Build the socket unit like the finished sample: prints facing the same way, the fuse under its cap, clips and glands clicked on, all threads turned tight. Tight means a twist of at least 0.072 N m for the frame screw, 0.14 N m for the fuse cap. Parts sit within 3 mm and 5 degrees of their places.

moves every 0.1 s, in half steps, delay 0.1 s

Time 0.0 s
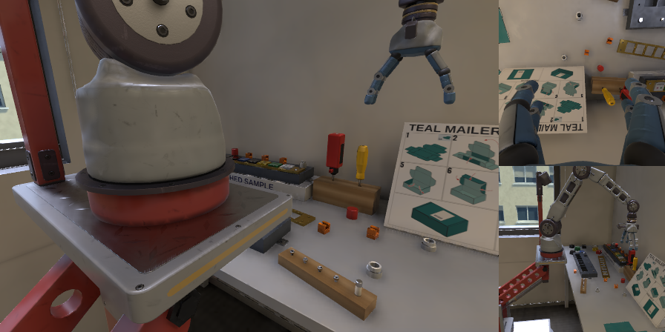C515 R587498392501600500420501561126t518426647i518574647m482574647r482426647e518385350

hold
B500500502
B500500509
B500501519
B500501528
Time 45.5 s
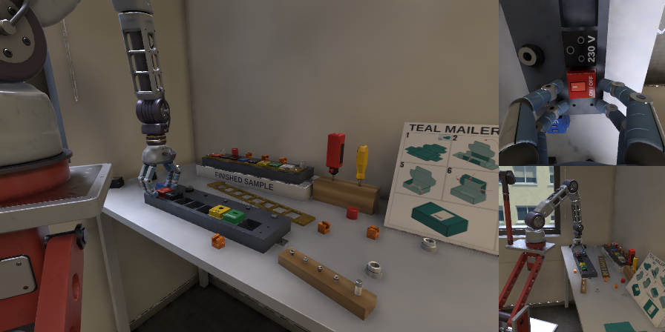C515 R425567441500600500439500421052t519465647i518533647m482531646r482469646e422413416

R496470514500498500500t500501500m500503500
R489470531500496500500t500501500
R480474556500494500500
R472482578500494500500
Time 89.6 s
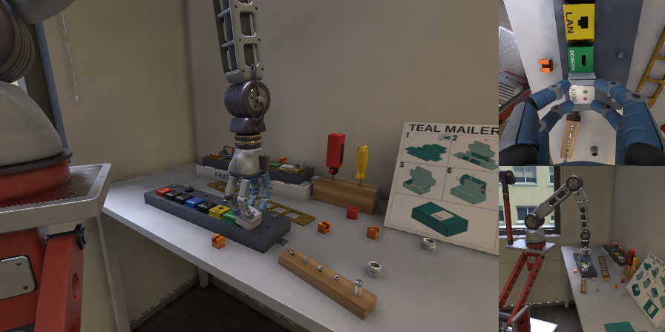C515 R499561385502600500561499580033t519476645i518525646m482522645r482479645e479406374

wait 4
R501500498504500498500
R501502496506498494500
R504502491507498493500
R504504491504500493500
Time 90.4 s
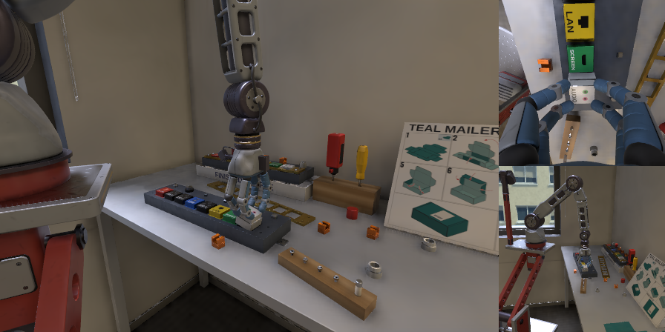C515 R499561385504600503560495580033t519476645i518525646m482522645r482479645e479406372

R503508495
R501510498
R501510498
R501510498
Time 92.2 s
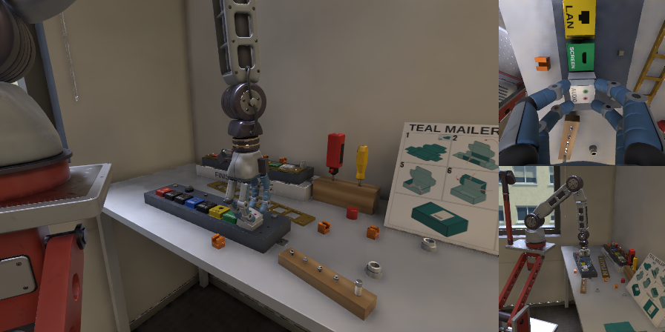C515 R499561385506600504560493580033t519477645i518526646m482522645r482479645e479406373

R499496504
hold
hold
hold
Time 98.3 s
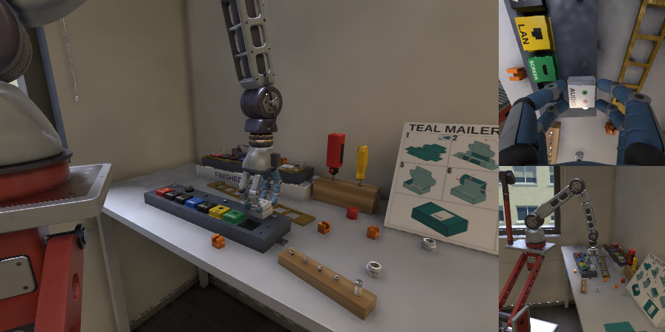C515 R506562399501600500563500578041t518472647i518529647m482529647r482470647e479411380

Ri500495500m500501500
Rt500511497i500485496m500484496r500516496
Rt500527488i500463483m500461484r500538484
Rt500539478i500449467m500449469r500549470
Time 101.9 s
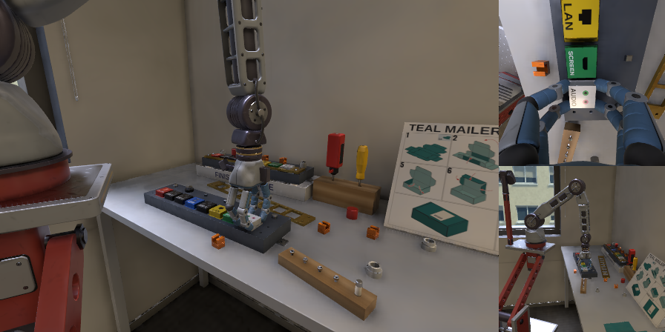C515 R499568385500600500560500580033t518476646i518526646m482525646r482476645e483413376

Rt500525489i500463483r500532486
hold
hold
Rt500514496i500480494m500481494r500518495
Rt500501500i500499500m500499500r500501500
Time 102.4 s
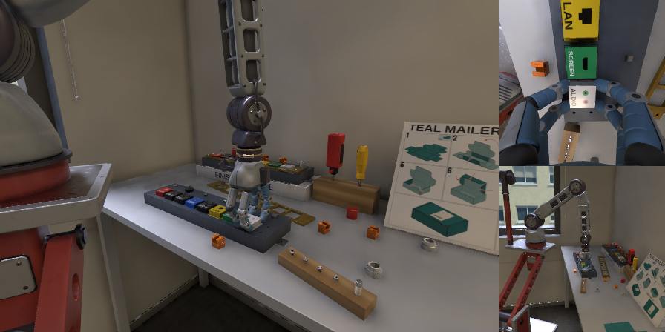C515 R499568385501600500560499580034t518476646i518526646m482525646r482475646e483413376

Rt500499500i500501500m500501500r500499500
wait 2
Rt500500499i500501500m500501500r500500499
Rt500497500i500503500m500503500r500498500
Rt500497500i500504500m500504500r500498500
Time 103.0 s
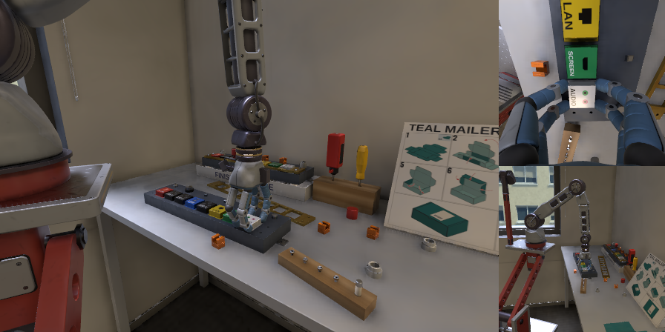C515 R499568385501600500560499580039t518473646i518528646m482528646r482472646e483413376

Rt500498500
Rt500500499
R500494500t500497500i500506500m500505500r500497500
R500480500t500493501i500510501m500510501r500493501
R501470513t500490501i500510501m500511501r500490501
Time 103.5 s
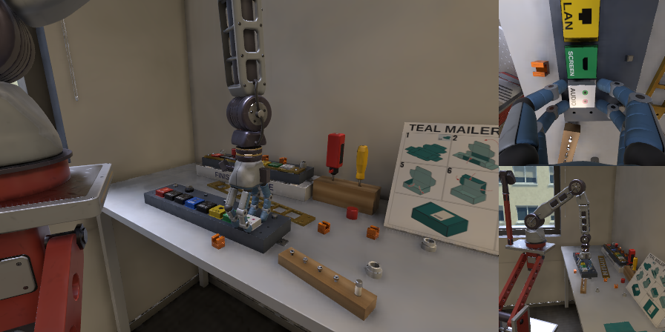C515 R499567385501600500560500580048t518469646i518533646m482532646r482470646e482411375

R501468532502502501500t500490500i500507500r500490500
R502472559502506501500m500504500r500493500
R505476587500508500500
R504484610500508500500
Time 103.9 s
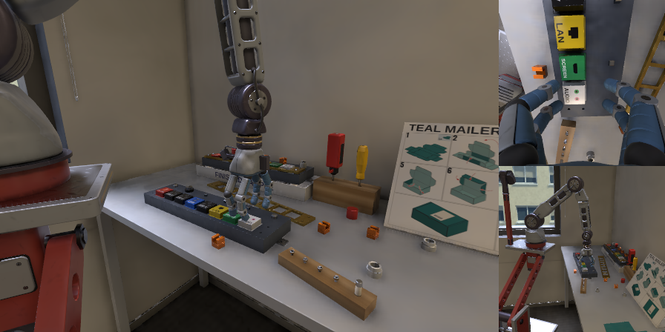C515 R499560394500600501562499578067t518458646i518542646m482542647r482459646e476407380

R504490618500510500500
R504498620500510500500
R504504620501510498500
R504512618503510499500
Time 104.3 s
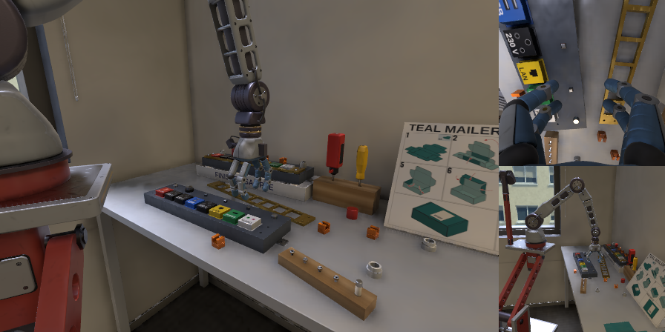C515 R500559420501600500567500574068t518458646i518542646m482542647r482459646e470412392

R503518612502510501500
R504526596502508501500
R502532573501506498500
R502534544501504498500
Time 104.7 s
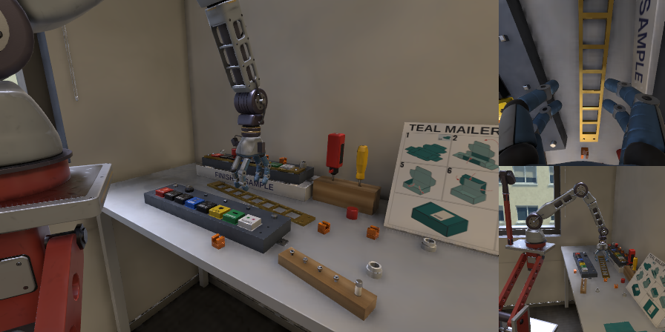C515 R500563442500600500572499569068t518458646i518542646m482542647r482459646e468422403

R501530520
R501520506502502501500
hold
hold
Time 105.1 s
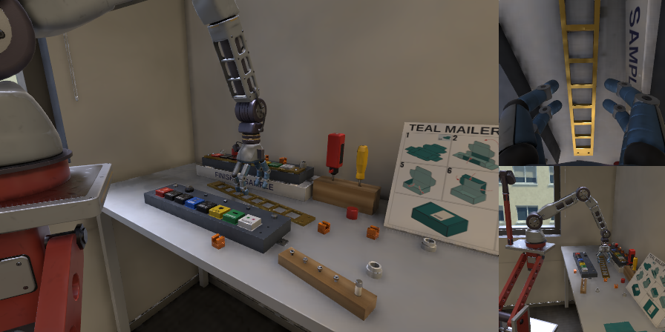C515 R500568446500600501573499568068t518458646i518542646m482542647r482459646e469426406

hold
hold
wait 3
R501512498
R501526498
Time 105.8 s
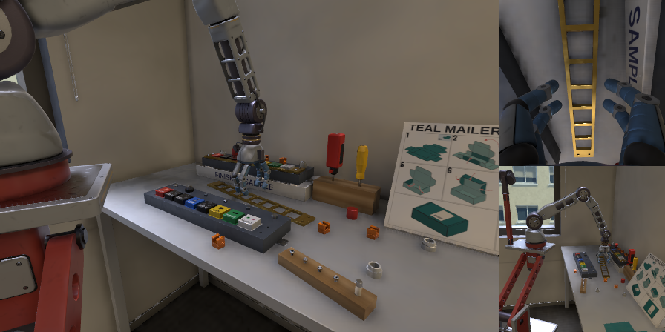C515 R500568446500600501573499568068t518458646i518542646m482542647r482459646e469427406

R501534498
R501532498
R501524498
R500516500
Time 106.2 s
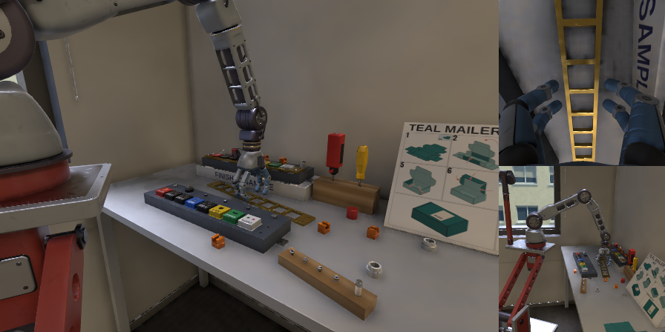C515 R501575446500600501573499568068t518458646i518542646m482542647r482459646e471432408

R500508500
hold
hold
Rt500502500i500497500m500497500r500503500
Rt500508499i500488499m500488499r500512499
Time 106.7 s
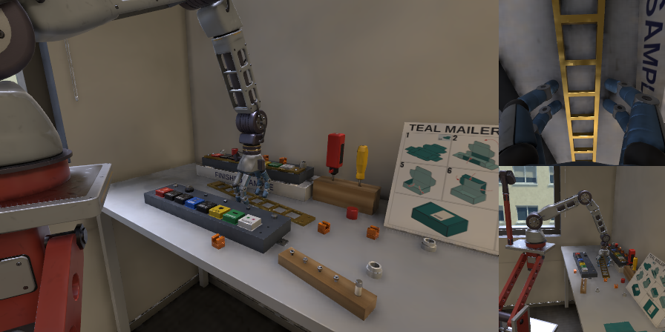C515 R501576446500600501573499568067t518458646i518541646m482542647r482458646e471432408

Rt500521497i500471494m500470494r500530494
Rt500537488i500451480m500450479r500550479
Rt500547477i500440462m500439461r500561461
Rt500544478i500445466m500443464r500559464
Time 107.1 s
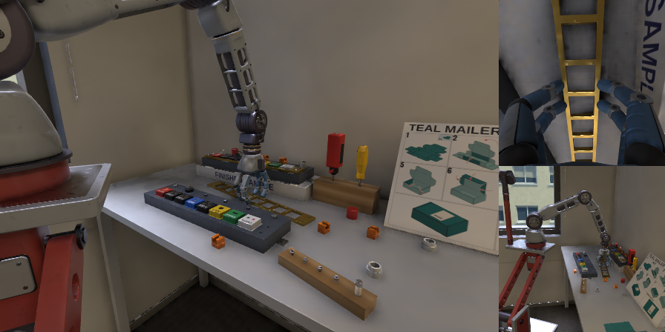C515 R501576446500600501573499568040t518472645i518528645m482528645r482469645e471432408

R500500500t500538481i500446466m500446466
R498484499t500539480i500446465m500445465r500557464
R497460498500498500500m500445464r500557463
R495438497
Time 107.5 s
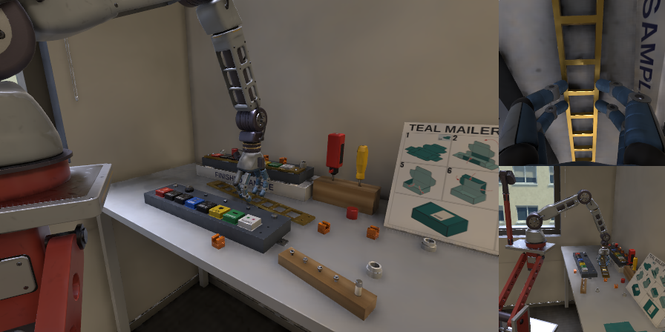C515 R500572445500600501573499568040t518473645i518529645m482529646r482470645e470429407

R484434487500496500500
R468440472500494500500
R452452456500494500500
R445462449500494500500
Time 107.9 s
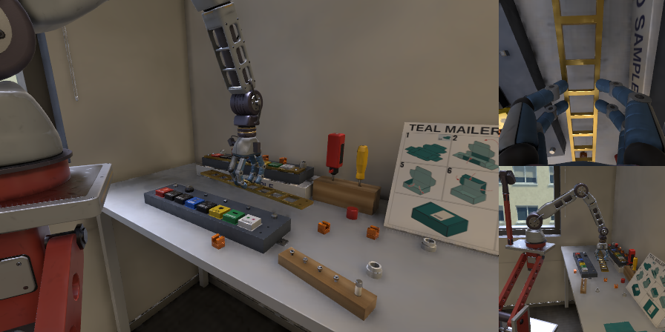C515 R494560440501600501570499571040t518473645i518529645m482529646r482470645e464416401

R440474446500492500500
R438482445497492501500
R437488444497492501500
R437492444500492500500
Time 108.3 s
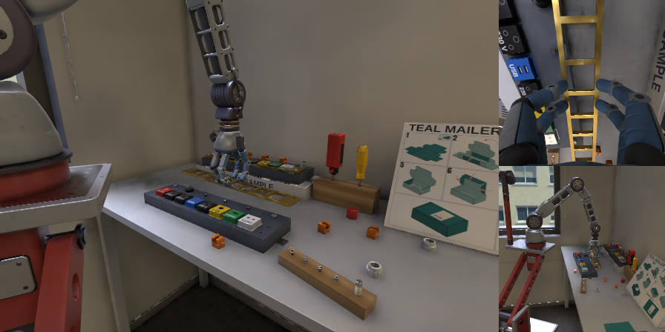C515 R481556428501600500566499575040t518473645i518529645m482529646r482470645e458407397

R438498442500492500500
R438504442499492502500
R443512448499492502500
R452518456499494502500
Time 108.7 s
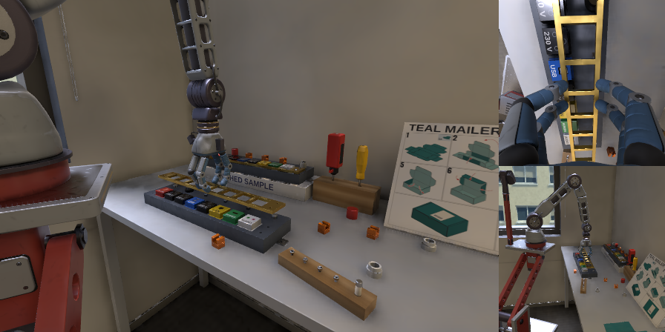C515 R468557416501600501561499579040t518473645i518529645m482529646r482470645e454403395

R467522471
R486522486
R496516495500498500500
R500506500
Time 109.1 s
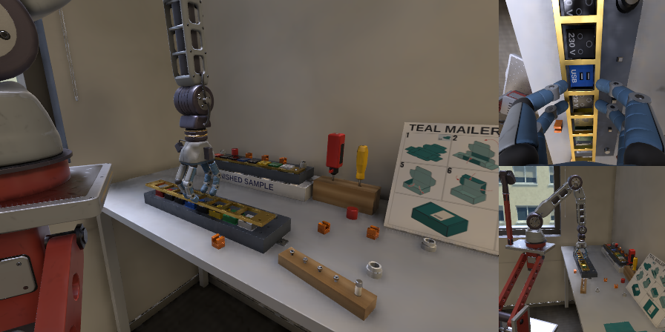C515 R464561412500600501560499580040t518473645i518529645m482529646r482470645e455406398

hold
hold
hold
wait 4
R502502501497502501500
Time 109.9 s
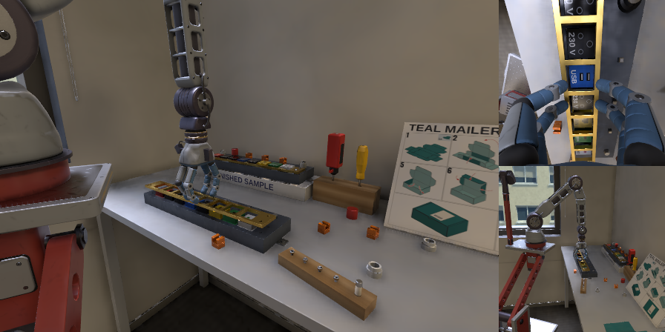C515 R464561412500600501560499580040t518473645i518529645m482529646r482470645e455406398

R503504502
R503508502
R500508500
R500510500
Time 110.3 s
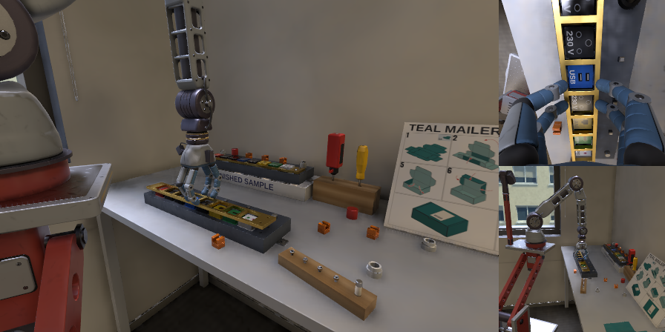C515 R464563412500600499561501580040t518473645i518529645m482529646r482470645e455408399

R500508500
R500510500
R500510500
R500510500
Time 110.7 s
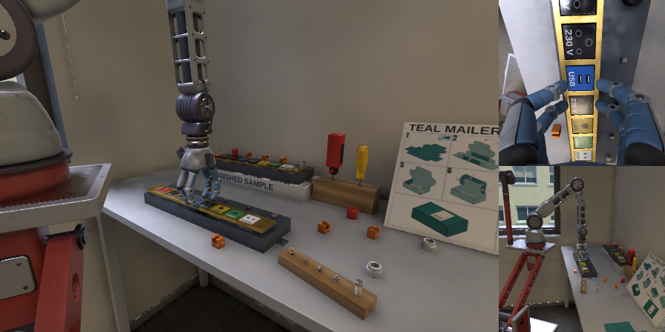C515 R464566412500600499561501580040t518473645i518529645m482529646r482470645e456410401

R500506500
hold
hold
R500500500t500538480r500556463
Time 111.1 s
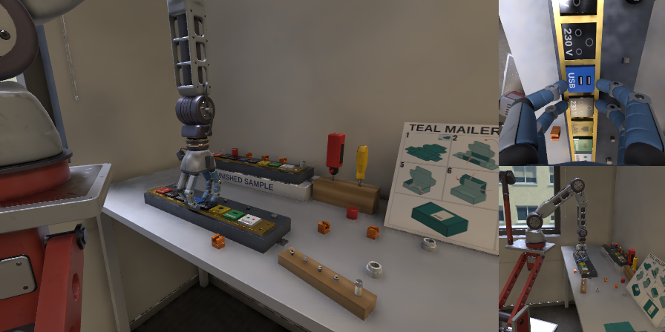C515 R464567412500600500561500580040t518473644i518529645m482529646r482470645e457411401

Rt500528488i500456478m500456477r500546477
Rt500507499i500484496m500484496r500518496
Rt500490502i500508501m500508501r500494501
Rt500487502i500512501m500512501r500490501
Rt500486502i500514502m500514501r500489501
Rt500491501i500508501m500508501r500493501
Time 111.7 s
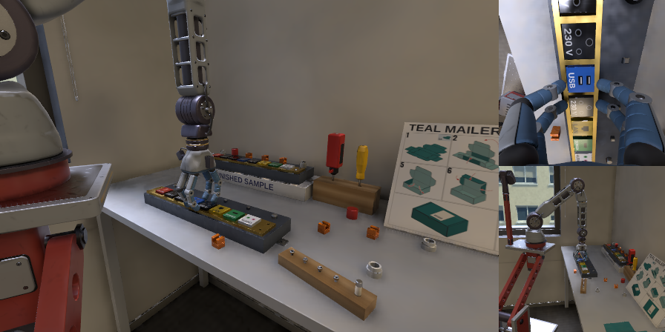C515 R464566412500600500561500580057t518463646i518536646m482536647r482464647e457410401

Rt500499500i500502500m500502500r500498500
R500498500t500502500i500499500m500499500r500501500
R500486500503500499500
R506474499i500498500r500502500
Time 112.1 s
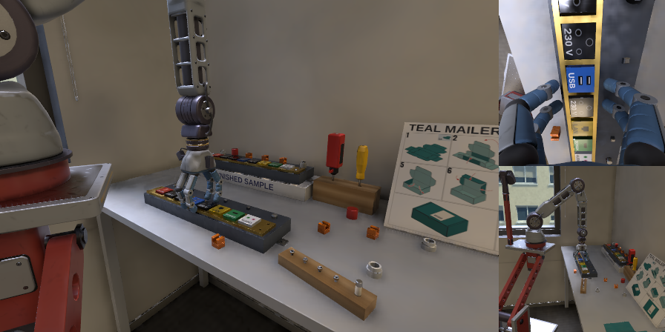C515 R464566412500600500561500580065t518460647i518540647m482540647r482460647e456409401

R523470494503502499500t500504500i500495500m500495500r500505500
R544472488500504500500t500507500i500492500m500492500r500508500
R572476478500506500500t500510500i500490500m500489500r500510500
R598482471500508500500i500495500m500494500r500505500
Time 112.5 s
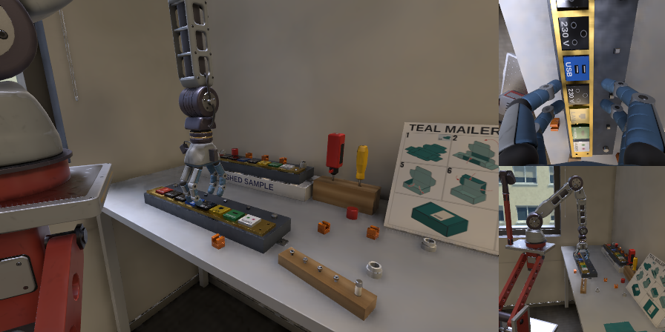C515 R471560410501600501562499579053t518465647i518534647m482535647r482466647e460405393

R612486469500510500500t500506500i500495500m500495500r500506500
R615490468500510500500t500505499i500493499m500493499r500507499
R616496466500512500500t500516495i500476493m500477493r500524493
R619500466500512500500t500501500i500498500m500498500r500501500
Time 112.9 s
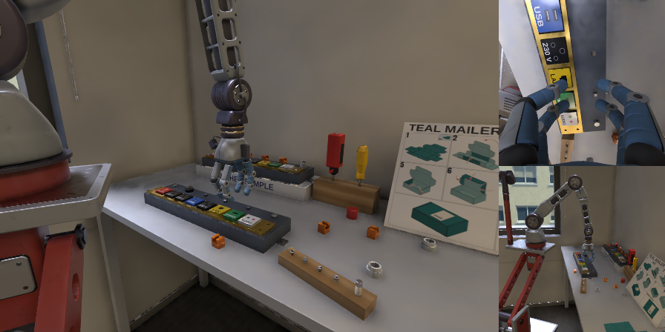C515 R495557404500600501567499574036t518474646i518526646m482526646r482475646e472406382

R616502466498510499500
R616504466498510499500
R616508466500512500500
R616512466501512498500
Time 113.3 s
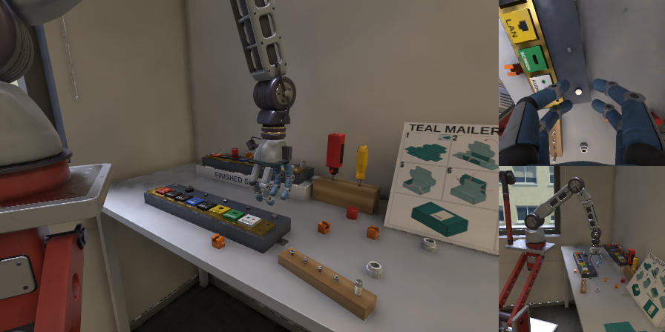C515 R520558396500600501573500568035t518474647i518525647m482525647r482475647e484412373

R612518469499510497500
R603524472499508497500
R582528478500506500500
R560532482500506500500
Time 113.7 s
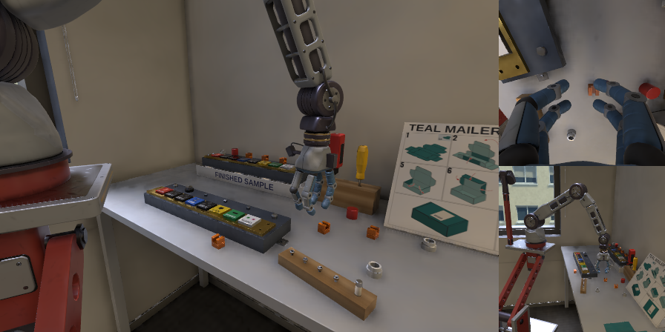C515 R543562390500600501578499563036t518474647i518526647m482526647r482474647e495423368

R533530490
R512524496
R503512499
hold
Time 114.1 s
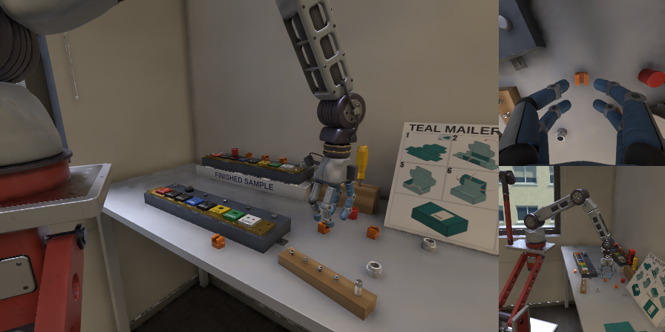C515 R549568388500600501579500561036t518474647i518526647m482526647r482474647e498428367

hold
hold
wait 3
R500512500
R501524498
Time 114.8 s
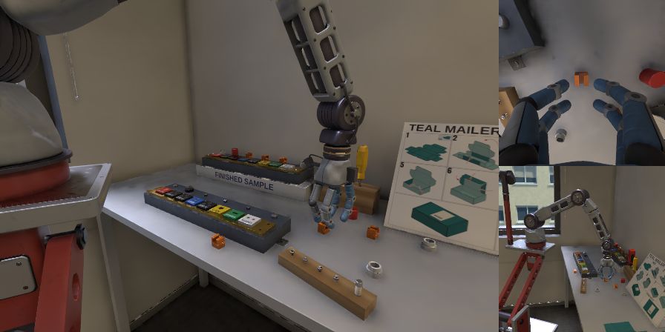C515 R549568388500600501579499561036t518474647i518526647m482526647r482474647e499429368

R501530498
R500528500
R500522500
R500512500t500502500i500498500m500498500r500502500
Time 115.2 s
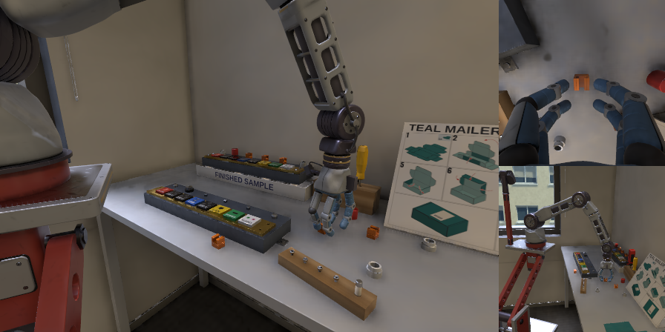C515 R549574388500600501579500561036t518474647i518526647m482526647r482474647e501433368

Rt500506500i500495500m500495500r500506500
R500502500t500509500i500491500m500491500r500509500
Rt500510500i500490500m500489500r500511500
Rt500505499i500493498m500493498r500507498
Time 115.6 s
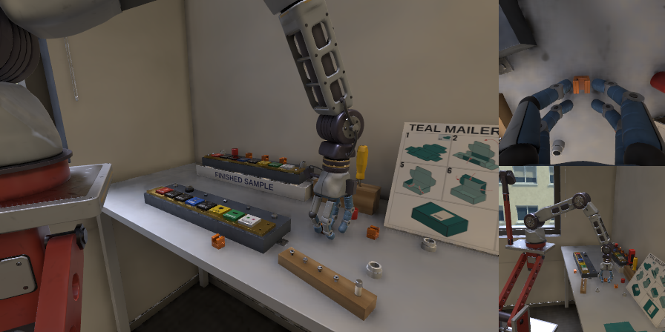C515 R549575388500600501579499561022t518481647i518520647m482519647r482481647e501434368

Rt500519491i500472487m500474487r500527487
Rt500534479i500453467m500457469r500543468
Rt500541470i500446453m500456460r500544459
R500498500m500460465r500540464
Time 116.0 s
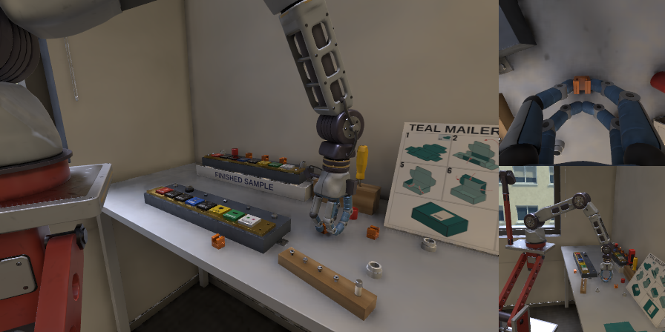C515 R549575388500600501579499561017t518484646i518517646m482505641r482495641e501434368

R500484500t500541470i500444451m500459463r500541463
R496468502t500540471
R483452508498498499500i500444450m500459463
R465444517498494499500
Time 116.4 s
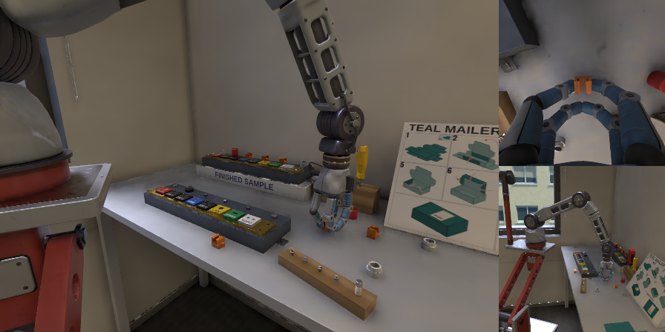C515 R548570388501600501579499561016t518486645i518518646m482504640r482496640e498428368

R440444530500492500500
R417452538500490500500
R402464546500488500500
R397474547500488500500
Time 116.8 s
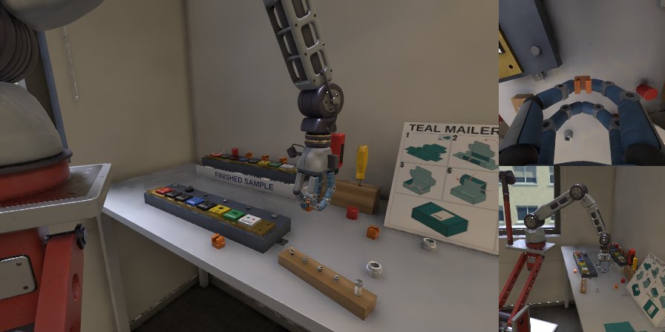C515 R534559395501600500575499566016t518486645i518518646m482504640r482496640e487415373

R394482547501488503500
R391488548501486503500
R393494549500486500500
R393500549500488500500
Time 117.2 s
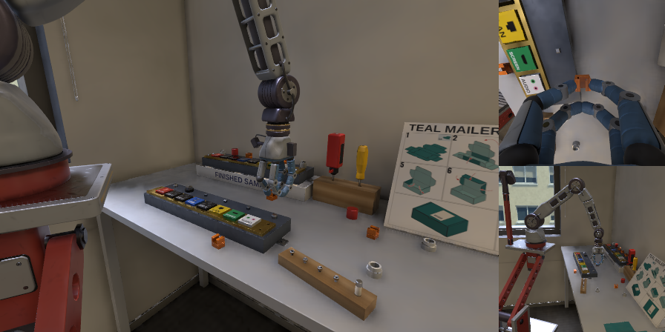C515 R511556405501600500568499573016t518486645i518518646m482504640r482496640e475408382

R399508548499488502500
R406514544501490503500
R425518534502492501500
R447522522500494500500
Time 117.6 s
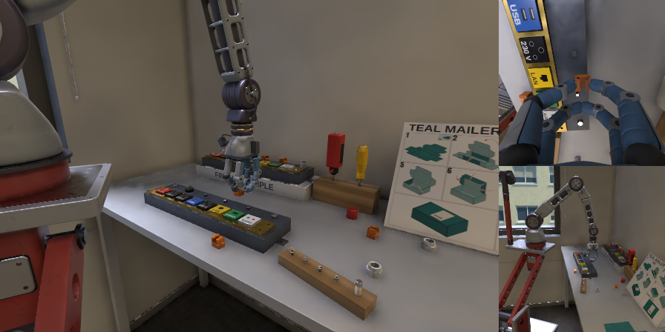C515 R490558415501600500562499578016t518486645i518518646m482504640r482496640e465407391

R471524512
R489522505
R497512501502500501500
R499504502
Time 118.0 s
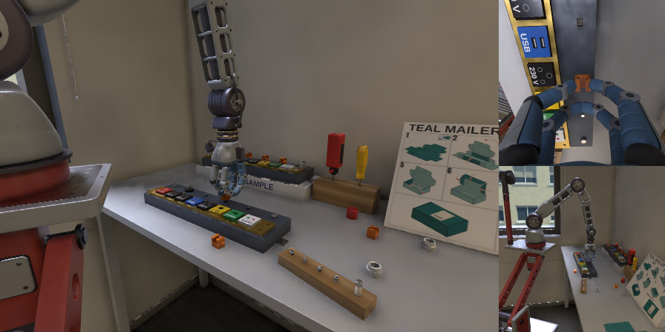C515 R484563417501600500561499580016t518486645i518518646m482504640r482496640e465410395

hold
hold
hold
hold
hold
